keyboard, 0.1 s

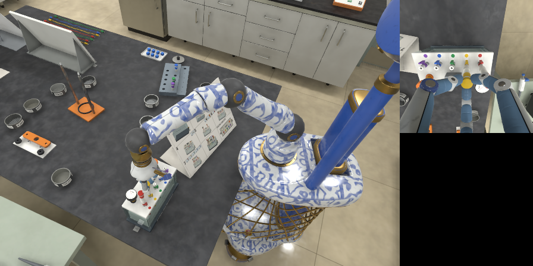R -159 870 462, -2 100 -1, -82 -2 -57, 15, tips 0 -15 146, 14 8 146, -13 8 146. Base. Camera 1924, 3 78 63, 100 -4 0

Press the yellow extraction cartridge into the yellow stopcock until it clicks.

> r1 x13 thumb 0 -5 2 index 6 3 2 middle -5 3 1
